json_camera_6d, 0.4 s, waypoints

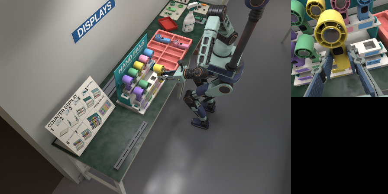R 112 -141 1434, -74 -1 68, 48 -71 51, 34. Base. Camera 1266, 0 -59 -81
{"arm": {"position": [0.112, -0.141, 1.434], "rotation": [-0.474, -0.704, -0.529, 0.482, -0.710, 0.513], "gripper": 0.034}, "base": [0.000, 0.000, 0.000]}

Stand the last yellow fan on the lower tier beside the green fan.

{"arm": {"position": [0.051, -0.119, 1.460], "rotation": [-0.304, -0.687, -0.659, 0.481, -0.708, 0.516], "gripper": 0.025}, "base": [0.000, 0.000, 0.000]}
